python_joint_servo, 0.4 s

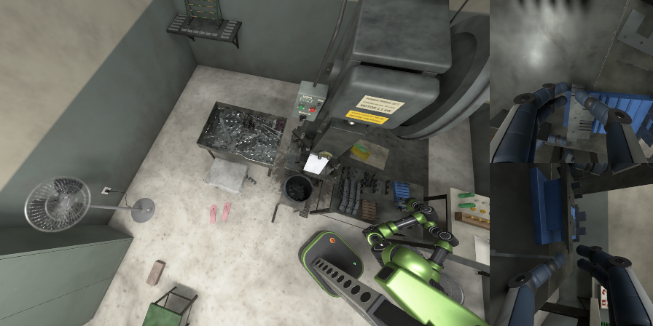R joints -10 20 75 26 -70 -48, 701 33 751, 56 79 -23, 14 19 97, 16, tips 0 -17 145, 12 16 147, -12 16 146. L joints -15 20 95 -31 -89 -133, 612 142 763, 0 0 -100, 77 64 0, 10, tips 0 14 145, 12 -13 147, -12 -13 146. Torso joints 472. Base. Camera -281 757 2167, 15 31 -94, 76 -64 -9
right.servo_j([-0.177, 0.357, 1.316, 0.460, -1.224, -0.835])
right.gripper.move(0.016)
right.move_thumb(0.000, -0.017, 0.145)
right.move_index(0.012, 0.016, 0.147)
right.move_middle(-0.012, 0.016, 0.146)
left.servo_j([-0.255, 0.352, 1.660, -0.548, -1.557, -2.314])
left.gripper.move(0.010)
left.move_thumb(0.000, 0.014, 0.145)
left.move_index(0.012, -0.013, 0.147)
left.move_middle(-0.012, -0.013, 0.146)
torso.move(0.472)
base.move(0.000, 0.000, 0.000)

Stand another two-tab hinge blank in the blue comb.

right.servo_j([-0.180, 0.362, 1.309, 0.457, -1.221, -0.832])
left.servo_j([-0.282, 0.403, 1.580, -0.559, -1.545, -2.278])
left.gripper.move(0.011)
left.move_middle(-0.012, -0.012, 0.146)
